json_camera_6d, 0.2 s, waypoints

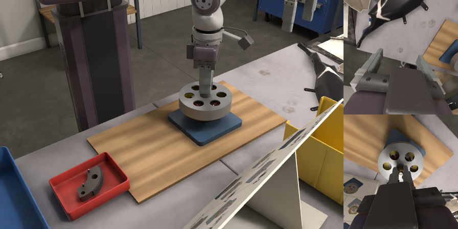R 84 -69 882, 3 80 60, 21 -59 78, 16. L 353 -261 1006, 3 80 60, -73 43 -53, 94. Base. Camera 596, -2 -80 -60
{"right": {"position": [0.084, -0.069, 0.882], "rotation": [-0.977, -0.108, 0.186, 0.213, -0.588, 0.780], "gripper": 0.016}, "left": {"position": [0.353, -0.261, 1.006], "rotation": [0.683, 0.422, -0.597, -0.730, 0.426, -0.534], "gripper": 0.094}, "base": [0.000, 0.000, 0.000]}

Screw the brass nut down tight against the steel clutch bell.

{"right": {"position": [0.083, -0.069, 0.883], "rotation": [-0.977, -0.109, 0.185, 0.213, -0.588, 0.780], "gripper": 0.031}, "left": {"position": [0.353, -0.261, 1.006], "rotation": [0.683, 0.422, -0.597, -0.730, 0.426, -0.534], "gripper": 0.094}, "base": [0.000, 0.000, 0.000]}
